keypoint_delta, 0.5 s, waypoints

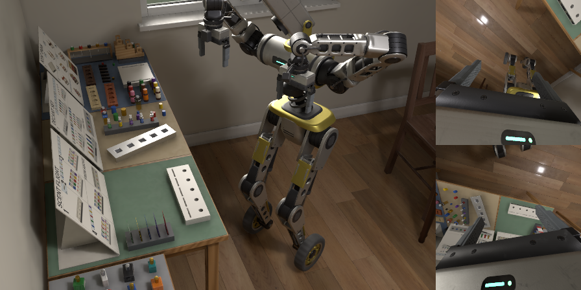R -13 761 1550, 0 100 0, 70 0 -71, 110. L 257 825 1349, 0 100 0, -70 0 71, 110. Base. Camera 2015, 0 60 80, 100 0 0

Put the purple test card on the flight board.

R500501499501500500501500500 L501500499499500501499500501 B566509655
